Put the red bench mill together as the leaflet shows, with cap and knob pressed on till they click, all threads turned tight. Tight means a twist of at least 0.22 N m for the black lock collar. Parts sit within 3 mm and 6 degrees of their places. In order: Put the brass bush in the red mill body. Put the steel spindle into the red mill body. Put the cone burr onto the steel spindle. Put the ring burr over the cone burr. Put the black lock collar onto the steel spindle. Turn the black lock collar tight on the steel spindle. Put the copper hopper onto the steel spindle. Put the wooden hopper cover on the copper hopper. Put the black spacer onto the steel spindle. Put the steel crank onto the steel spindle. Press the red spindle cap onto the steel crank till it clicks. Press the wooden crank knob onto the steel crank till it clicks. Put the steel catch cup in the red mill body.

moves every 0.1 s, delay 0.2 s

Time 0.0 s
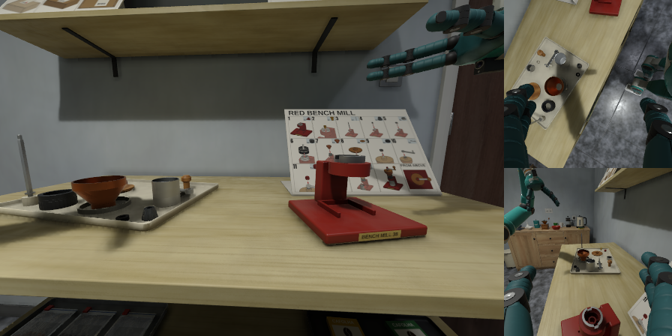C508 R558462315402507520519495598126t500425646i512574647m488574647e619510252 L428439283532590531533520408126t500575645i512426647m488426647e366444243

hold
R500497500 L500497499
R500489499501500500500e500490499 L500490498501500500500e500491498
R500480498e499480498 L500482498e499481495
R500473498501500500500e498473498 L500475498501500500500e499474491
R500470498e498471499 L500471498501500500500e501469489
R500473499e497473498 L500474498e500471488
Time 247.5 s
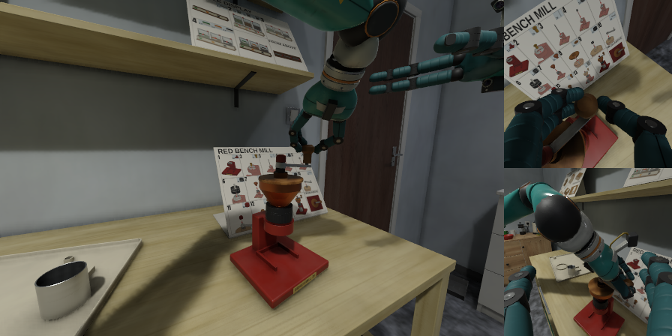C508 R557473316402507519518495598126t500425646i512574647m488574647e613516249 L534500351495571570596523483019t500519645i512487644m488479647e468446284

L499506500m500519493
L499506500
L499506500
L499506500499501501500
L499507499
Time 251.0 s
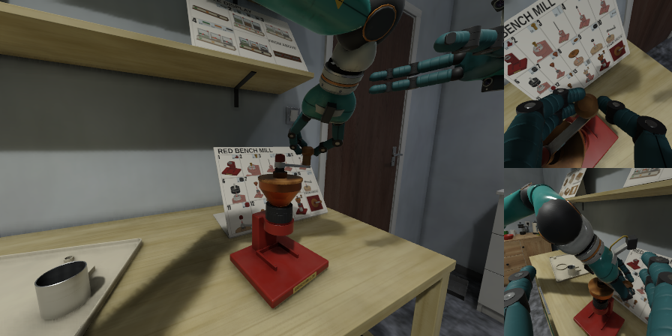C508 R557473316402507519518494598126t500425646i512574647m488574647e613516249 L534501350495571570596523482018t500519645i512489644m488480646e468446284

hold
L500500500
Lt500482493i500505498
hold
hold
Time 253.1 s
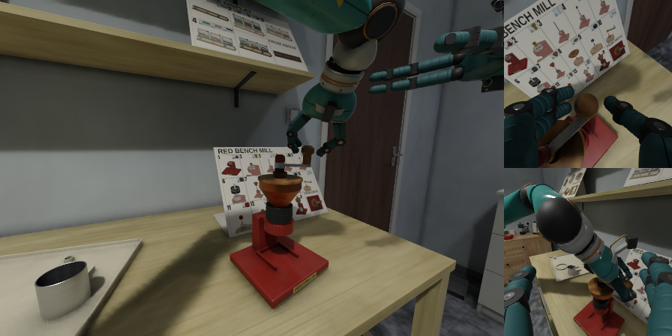C508 R557473316402507519518494598126t500425646i512574647m488574647e613516249 L534501350495572570596523483040t500529645i512473646m488472647e468446284

L497488497
L496483493
L495480490
L495483489
L495489490
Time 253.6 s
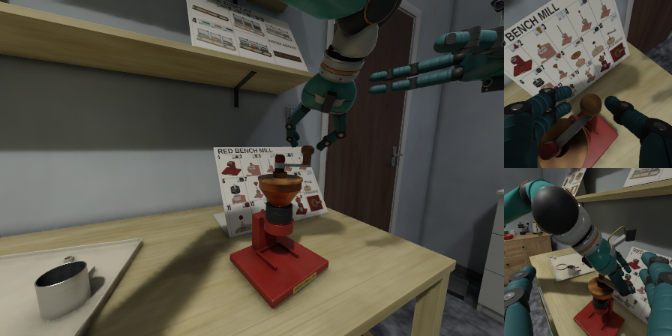C508 R557473316402507519518494598126t500425646i512574647m488574647e613516249 L533495348496572570596523482041t500530645i512472647m488471647e465441283

L497496494
L499499498
hold
hold
L495496491496497501500t500504500i500495500m500496500
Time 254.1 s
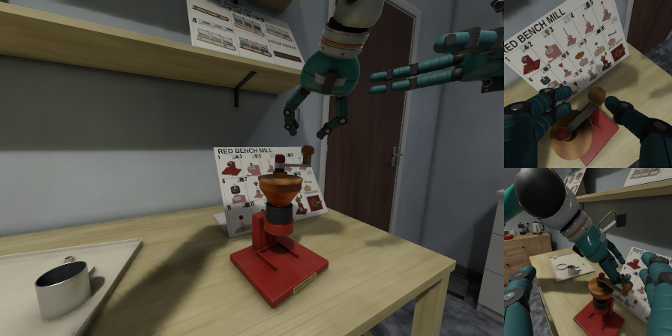C508 R557473316402507519518495598126t500425646i512574647m488574647e613516249 L531491345496572570596523482041t500530645i512472647m488471647e463439282

L489495480491493502500t500513500i500487500m500488500
L480499468485488503500t500518500i500482500m500482500
L473506459480484502500i500485500
L465505457478481500500
L458501459479479499500
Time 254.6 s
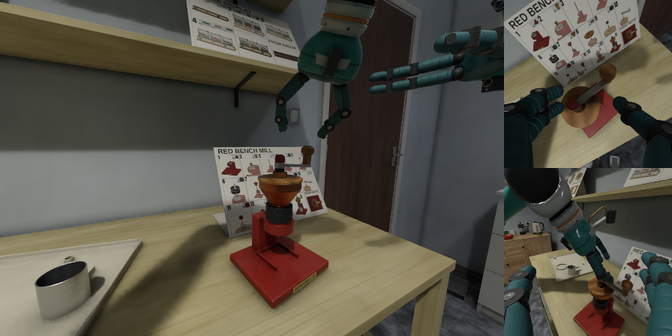C508 R558473316402507519518494598126t500425646i512574647m488574647e613516249 L523491331484584551597523493072t500545646i512457647m488456647e461436282

L453497462483477496500
L450496466488476495500
L446497470495476495500e449488495
L445500474502476496500
L444507477508476499500
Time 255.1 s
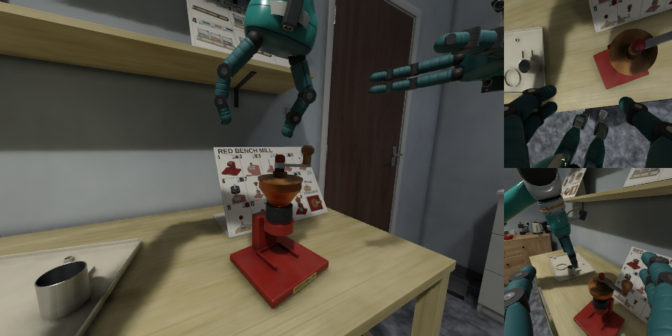C508 R557473316402507519518495598126t500425646i512574647m488574647e613516249 L497490310477595520594517528078t500548645i512453647m488453647e438431282

L444516482514477502500
L446525488518478506500
L450533492520480510500
L455539495520483513500
L459543498518486514500e514512512
